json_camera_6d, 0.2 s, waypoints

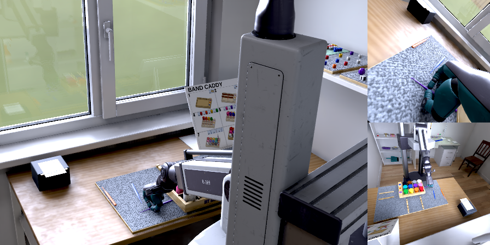R -111 307 1715, -3 91 41, -57 -35 74, 0, tips 17 39 104, 19 55 103, 6 36 87, -9 32 78, -19 33 70. Base. Camera 1000, 3 -91 -41
{"arm": {"position": [-0.111, 0.307, 1.715], "rotation": [-0.822, 0.213, -0.527, -0.568, -0.353, 0.743], "gripper": 0.000, "thumb": [0.017, 0.039, 0.104], "index": [0.019, 0.055, 0.103], "middle": [0.006, 0.036, 0.087], "ring": [-0.009, 0.032, 0.078], "little": [-0.019, 0.033, 0.070]}, "base": [0.000, 0.000, 0.000]}

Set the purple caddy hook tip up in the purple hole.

{"arm": {"position": [-0.111, 0.307, 1.716], "rotation": [-0.822, 0.213, -0.527, -0.568, -0.353, 0.743], "gripper": 0.000, "thumb": [0.018, 0.039, 0.104], "index": [0.019, 0.053, 0.103], "middle": [0.006, 0.035, 0.084], "ring": [-0.008, 0.031, 0.075], "little": [-0.017, 0.032, 0.068]}, "base": [0.000, 0.000, 0.000]}
